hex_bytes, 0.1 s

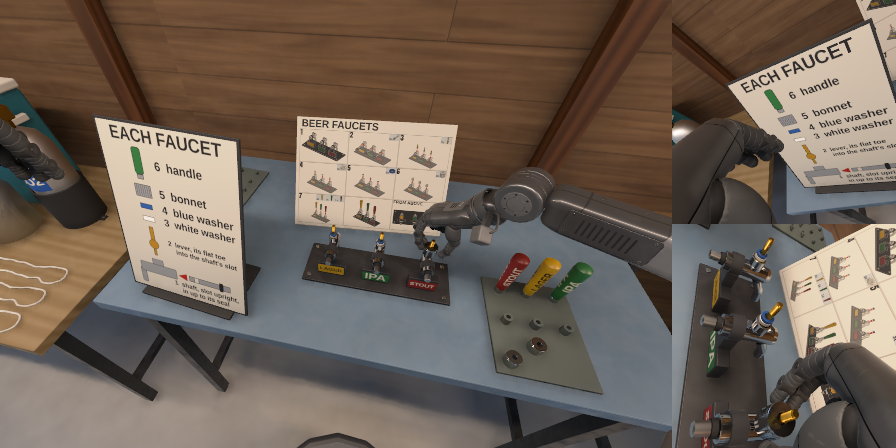R 213 492 409, 2 100 -1, -75 2 66, 30, tips 15 24 125, 24 69 126, 7 69 125, -10 42 60, -21 40 54. L -323 196 221, 0 100 0, 16 0 -99, 96, tips 15 12 123, 21 -106 124, 4 -106 125, -13 -107 122, -28 -104 102. Base. Head -9 45. Camera 619, 0 71 70, 100 0 0

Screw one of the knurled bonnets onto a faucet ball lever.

8008008007FA7FE5FDB15800800800800800800800800800800800800800800800800800800800800800000800800800800800800800800800800800800800800800800800800800800
